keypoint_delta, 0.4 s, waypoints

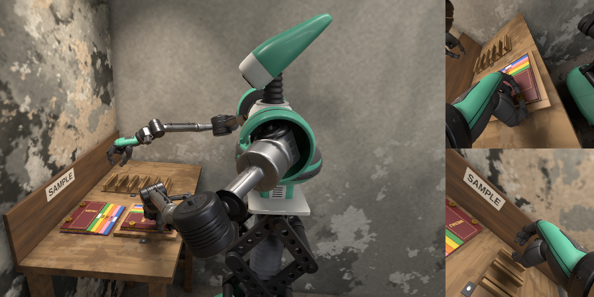R -413 501 1108, -33 94 -5, -93 -34 -13, 21, tips 15 29 125, 24 65 125, 6 65 125, -10 40 66, -21 39 60. L -180 612 828, -1 100 0, 17 0 -98, 7, tips 21 -32 106, 20 -62 108, 7 -45 63, -10 -43 56, -22 -42 51. Base. Camera 1500, 2 35 94, 100 -6 0

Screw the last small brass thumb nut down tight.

R500500501504502499496499498t500500500i500500500m500500500r500500500l500500500 L501502502494501507508501494t500482491i501517490m500500500r500500500l500500500 B500500500
